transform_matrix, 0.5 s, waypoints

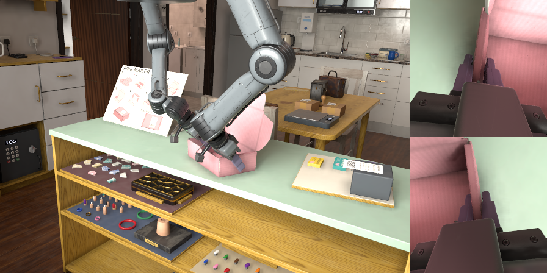R 268 -107 30, 63 -2 -77, 2 -100 4, 14. L 265 115 37, 65 3 -76, 0 -100 -3, 22. Base. Camera -425 -1088 509, 47 83 -30, 88 -48 4
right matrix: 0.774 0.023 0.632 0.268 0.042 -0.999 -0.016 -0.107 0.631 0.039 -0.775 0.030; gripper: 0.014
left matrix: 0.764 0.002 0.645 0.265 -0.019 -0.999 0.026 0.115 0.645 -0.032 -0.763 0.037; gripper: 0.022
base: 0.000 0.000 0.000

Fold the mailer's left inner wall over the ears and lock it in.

right matrix: 0.765 0.021 0.644 0.269 0.058 -0.998 -0.036 -0.109 0.642 0.065 -0.764 0.022; gripper: 0.000
left matrix: 0.767 0.011 0.642 0.265 -0.035 -0.998 0.060 0.119 0.641 -0.069 -0.764 0.034; gripper: 0.010
